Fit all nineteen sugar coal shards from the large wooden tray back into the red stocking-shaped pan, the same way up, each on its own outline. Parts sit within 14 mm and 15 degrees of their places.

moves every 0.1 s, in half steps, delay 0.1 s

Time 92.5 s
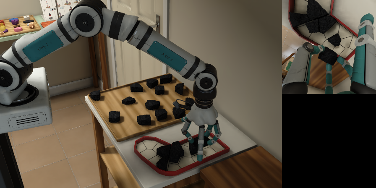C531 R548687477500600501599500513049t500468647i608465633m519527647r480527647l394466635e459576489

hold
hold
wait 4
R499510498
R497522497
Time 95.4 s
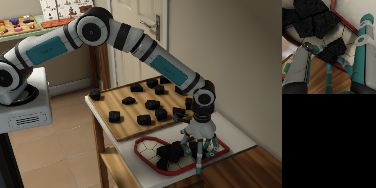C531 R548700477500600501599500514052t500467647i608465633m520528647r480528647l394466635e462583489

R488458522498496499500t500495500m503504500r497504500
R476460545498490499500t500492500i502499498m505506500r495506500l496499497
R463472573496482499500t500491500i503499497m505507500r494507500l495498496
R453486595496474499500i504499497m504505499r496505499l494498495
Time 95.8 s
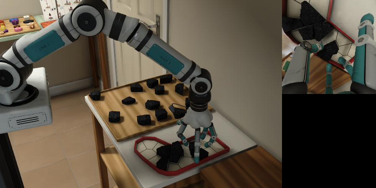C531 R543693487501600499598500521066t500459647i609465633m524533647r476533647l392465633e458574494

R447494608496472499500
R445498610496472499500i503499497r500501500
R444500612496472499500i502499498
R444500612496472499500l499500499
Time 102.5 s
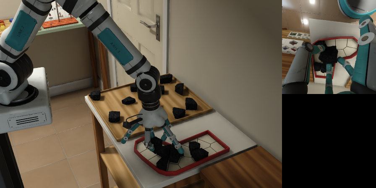C531 R507686473508600497538500593051t500468647i606465635m520528646r480527647l394466635e432550490

hold
R496510499500504500500
R494522498500506500500
R496526499
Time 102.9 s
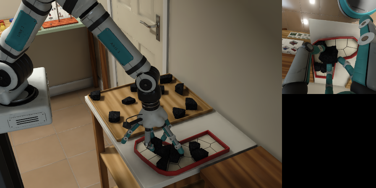C531 R507687473508600497539500592051t500468647i606465635m521528646r481528646l394466635e434551490

R498524499
R498522499
R498522501
R498518499
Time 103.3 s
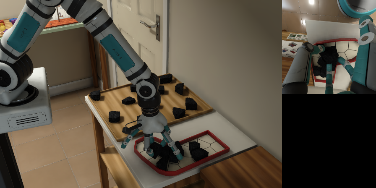C531 R507693473508600497540500592051t500468647i606465635m521528646r481528646l394466635e437553489

R500516500502502499500
R502510501503502497500
R502504499503502497500m498499500
R501506498505502495500
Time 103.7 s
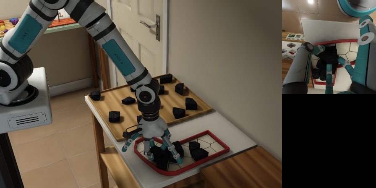C531 R507696473509600498541498591051t500468647i606465635m521528646r481528646l394466635e439555488

R499512498508500494500
R497512495508500494500
R497508495505502495500
R497506497505500495500
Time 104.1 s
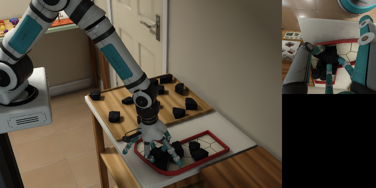C531 R508699473513599503542492591051t500469647i606465635m520528647r481528646l394466635e439556486

R497506497
R497504497
R498502499
R498502499500498500500
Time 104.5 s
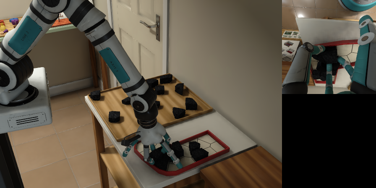C531 R507700472515599505541490591051t500469647i606465635m520528647r481528646l394466635e440556485

R498500499r500498500
hold
hold
R498498499t500501500r500499500
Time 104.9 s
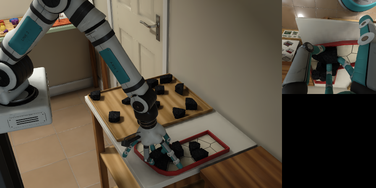C531 R507700472515599505540489591051t500469647i606465635m520528647r480528646l394466635e440556485

Rt500501500m501500500r501500500
R499496502t500499500r500501500
R501494502m501501500
R501494502t500498500m501502500r499501500
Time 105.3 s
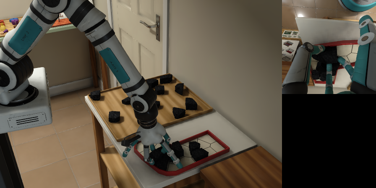C531 R508700473514599505540490591053t500467647i606465635m521529647r480529647l394466635e440556485

R499494502r499501500
R499492502t500494500i503499498m503504500r496504500l497499498
R498486501t500491500i505499496m504506500r494507500l495498496
R498480501t500491500i505498496r495506500l495498495
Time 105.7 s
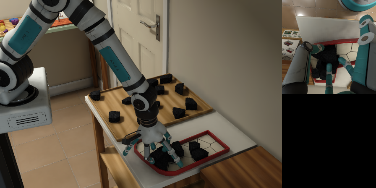C531 R508698473515599505540490591062t500462647i608465633m523532647r477532647l392465634e439555486

R498474506500502500500i504499497r497503500l496499496
R501472527500506500500i503499498l497499497
R503474552499510502500l498499498
R506482588499516504500
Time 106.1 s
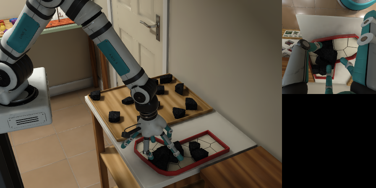C531 R508693479514599504544490589071t500456647i613463629m526535647r474535647l391465633e436552490

R507490616499520504500l496499496
R508496630499522504500i501500499l496499496
R511498633501524504500
R511498633501524504500
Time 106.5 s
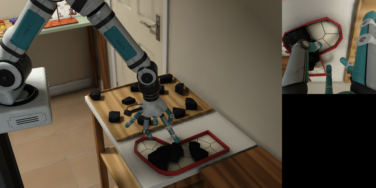C531 R511692506511599501559493581071t500456647i612464630m526536647r474535647l391465633e437552502

R509500634501524504500
R509498634501526504500i502499498
R511498633503526505500
R511498633503524505500
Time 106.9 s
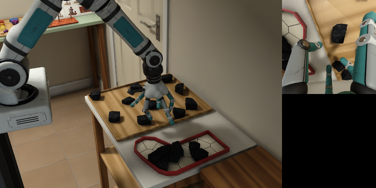C531 R513692536508600498573495568071t500456647i612464630m526536647r474535647l391465633e440556516

R509500633503524505500i501500499
R509500633503524505500
R511500633503524505500
R512502631503524503500
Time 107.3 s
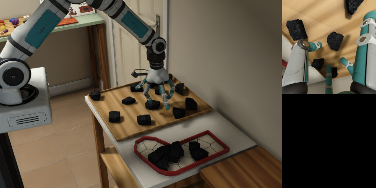C531 R515692565504600498585498553071t500456647i612464630m526536647r474535647l391465633e443564530

R510504629503524503500
R509504616503522503500i502499498
R506504595503518503500
R503504559503510503500
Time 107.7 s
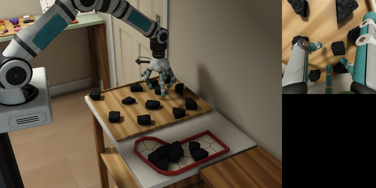C531 R517694591501600499592500538071t500456647i612464630m526536647r474535647l391465633e446576543

R501502529504504501500i500500499
R502498509502502499500
hold
R499498498i503499497
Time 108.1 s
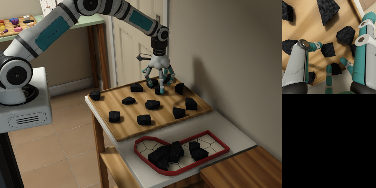C531 R518694595501600500593500536071t500456647i609465633m526536647r474535647l391465633e446578544

Ri504499496
Ri504499496
Ri504499496
R499498496
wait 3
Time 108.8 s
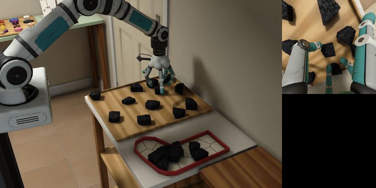C531 R518694595501600500593500536071t500456647i611464631m526536647r474535647l391465633e446578544

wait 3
R499508496500498500500t500504500i502499498m498496500r502497500
R499518496501496502500t500506500m497495500r503496500
R499526498m497495500r503496500
R499528498500498500500t500506500m496495500r503496500
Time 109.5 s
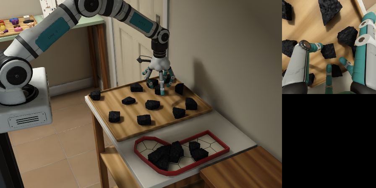C531 R518698595499600500592501538062t500461647i611464631m523532647r476532647l391465633e448580545

R499522498t500506500m496495500r503496500
R499514498t500506500m496495500r503496500
R499506498t500506500m496495500r503496500
Rt500506500m496495500r503496500
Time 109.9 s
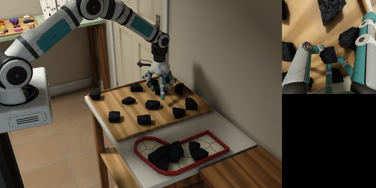C531 R518702595500600500592500539049t500469647i611464631m519526647r480528647l391465633e449582546

Rt500501500m496495500r503496500
Rt500503499i501500499m498497499r502498499l497499497
Rt500503498i499500500m498498498l499499499
Ri499500501m499499498l499500499
R499496498
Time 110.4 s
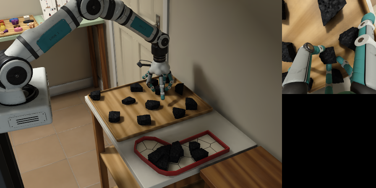C531 R518702595500600500592500539048t500469647i608465634m519525647r480527647l391465633e449582546

R499490498i501500499l500500499
R499476496
R500460492500502500500
R507450473500508500500i498501501m498498499l497499498
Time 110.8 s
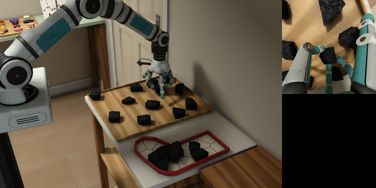C531 R518698594500600500592500538048t500469647i609465633m519525647r480527647l395466636e447580544

R517448449500514500500
R529452419500520500500i497501502
R539460397500528500500
R545474383500532500500
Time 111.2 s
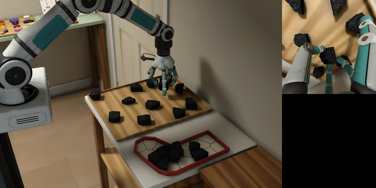C531 R524688578500600500597500524048t500469647i606466635m519525647r480527647l392465633e448572535

R544488377500532500500
R544496377500534500500
R544496377500534500500
R544498377498532499500
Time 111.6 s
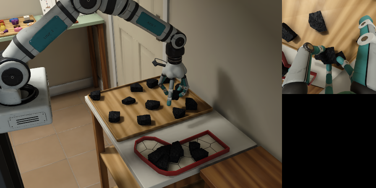C531 R535686548500600501600500495048t500469647i606466635m519525647r480527647l391465633e452570523

R544498377498532499500
R544498377500534500500
R544498377500534500500
R544500377498532499500
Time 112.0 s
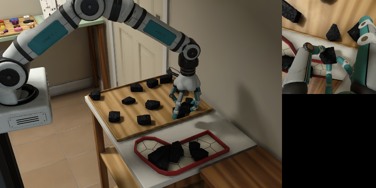C531 R544686525499600501596501473048t500469647i606466635m519525647r480527647l391465633e457573511

R546498378498532499500
R546498378500534500500
R543498381500534500500
R538498392499528498500
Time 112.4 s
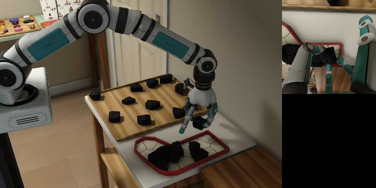C531 R554687499499600501586501450048t500469647i606466635m519525647r480527647l391465633e462581499

R531498411499522498500
R519498443498516499500
R509498473498508499500
R503498490
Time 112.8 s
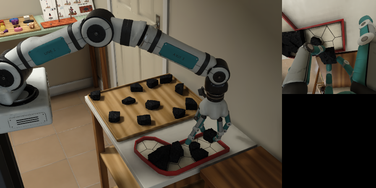C531 R560687485499600500580500439048t500469647i606466635m519525647r480527647l391465633e465587493

R499498498
hold
hold
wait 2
R497498503
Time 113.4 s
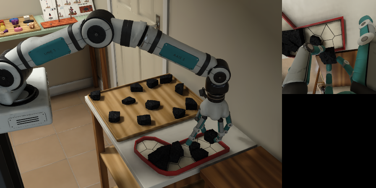C531 R560687485500600500580500439048t500469647i606466635m519525647r480527647l391465633e465587493

hold
hold
hold
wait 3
R496512501
